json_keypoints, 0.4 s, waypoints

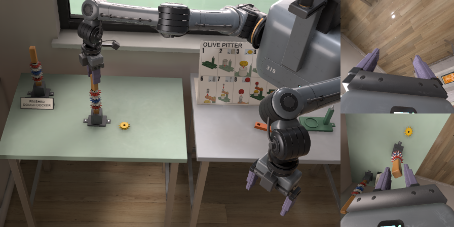R 478 -579 247, -1 0 -100, 28 96 0, 36. L 593 245 460, 0 0 -100, 0 100 0, 94. Base. Camera 1263 458 1390, -54 -44 -72, -69 72 7
{"right": {"points": [479.1, -578.6, 366.8, 470.5, -605.5, 246.8, 486.0, -551.5, 246.7]}, "left": {"points": [592.9, 244.9, 580.4, 593.0, 301.8, 460.4, 592.9, 187.8, 460.4]}, "base": [0.0, 0.0, 0.000]}

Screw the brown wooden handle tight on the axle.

{"right": {"points": [479.8, -579.2, 367.2, 478.5, -607.4, 247.2, 479.4, -551.2, 247.2]}, "left": {"points": [592.8, 244.9, 580.7, 593.0, 301.9, 460.6, 593.0, 187.9, 460.7]}, "base": [-0.2, 0.4, 0.000]}
